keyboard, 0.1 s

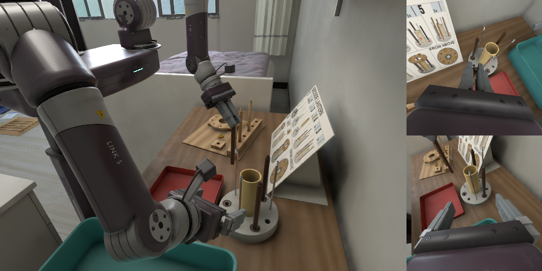R 15 372 333, 47 57 68, 82 1 -57, 94. L 82 332 628, 48 69 -55, -76 0 -65, 12. Base. Camera 598, -2 52 86, 100 4 0

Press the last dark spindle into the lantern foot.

L> a6 f7 s23 e3 x12
